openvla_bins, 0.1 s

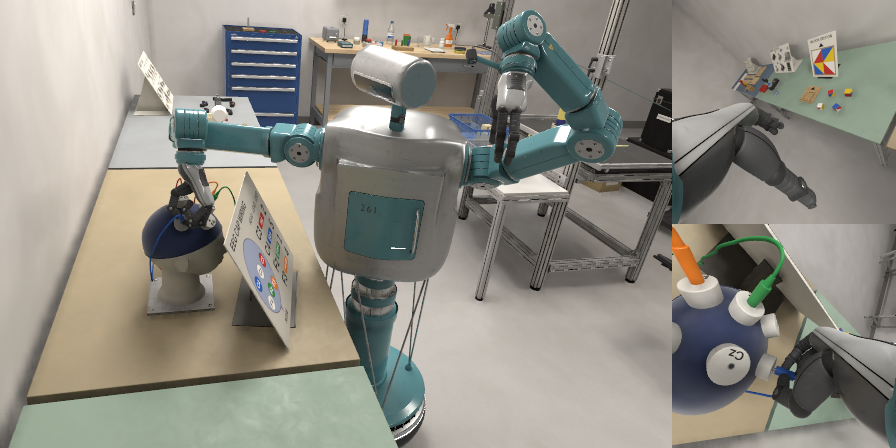R -354 -2 1161, -62 77 14, 78 63 -1, 0, tips 15 36 105, 18 57 108, 7 44 63. L 306 -146 979, -8 89 45, 14 -44 89, 96, tips 15 12 123, 21 -106 124, 4 -106 125. Base. Camera 793, 8 -89 -45

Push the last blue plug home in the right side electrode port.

127 127 130 126 128 128 0 128 128 128 128 128 128 128 128 128 128 128 128 128 128 128 255 128 128 128 128 128 128 128 128 128 128 128 128
